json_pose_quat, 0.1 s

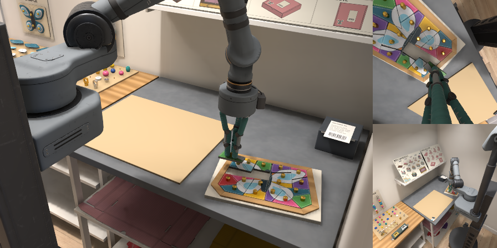R 446 -262 80, -1 1 -100, -100 -7 1, 11. Base. Camera -350 -589 666, 74 45 -50, 52 -85 1
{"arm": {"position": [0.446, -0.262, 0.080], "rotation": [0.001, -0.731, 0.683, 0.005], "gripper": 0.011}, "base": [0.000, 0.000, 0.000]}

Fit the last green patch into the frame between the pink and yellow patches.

{"arm": {"position": [0.444, -0.285, 0.063], "rotation": [0.001, -0.771, 0.637, 0.001], "gripper": 0.000}}
